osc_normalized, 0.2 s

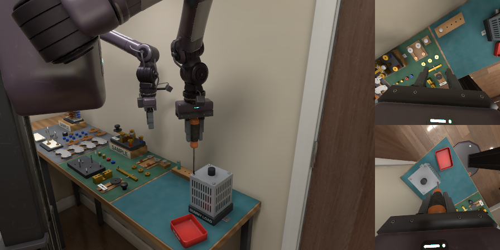R 399 42 296, 0 0 -100, -100 7 0, 29. L 314 341 248, 0 0 -100, -9 -100 0, 44. Base. Camera 116 -721 647, 30 88 -36, 94 -33 -1

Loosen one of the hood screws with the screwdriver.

[0.002, 0.001, 0.000, 0.001, -0.006, 0.645, 1.00, 0.000, 0.000, 0.000, 0.000, 0.000, 0.000, 0.19, 0.000, 0.000, 0.000]
